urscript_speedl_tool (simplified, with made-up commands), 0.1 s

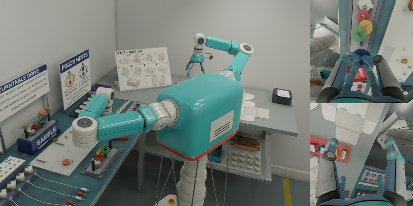R 292 681 1756, -2 100 0, -71 -1 -70, 126, tips 0 -73 123, 72 0 123, 0 72 123, -72 0 123. L -204 816 1212, 0 100 -1, -81 0 -58, 5, tips 0 9 122, 10 0 122, 0 -9 122, -9 0 122. Base. Camera 925, 2 46 89, 100 -5 0

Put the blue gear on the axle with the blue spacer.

right: speedl(in_tool([0.000, 0.000, 0.000, 0.00, 0.00, 0.00]), a=5)
right: rq_move(0)
right: set_thumb([0.000, 0.000, 0.000])
right: set_index([0.000, 0.000, 0.000])
right: set_middle([0.000, 0.000, 0.000])
right: set_ring([0.000, 0.000, 0.000])
left: speedl(in_tool([0.028, 0.031, 0.027, -0.01, -0.04, 0.00]), a=5)
left: rq_move(255)
left: set_thumb([0.000, 0.000, 0.000])
left: set_index([0.000, 0.000, 0.000])
left: set_middle([0.000, 0.000, 0.000])
left: set_ring([0.000, 0.000, 0.000])
set_base([0.000, 0.000, 0.00])
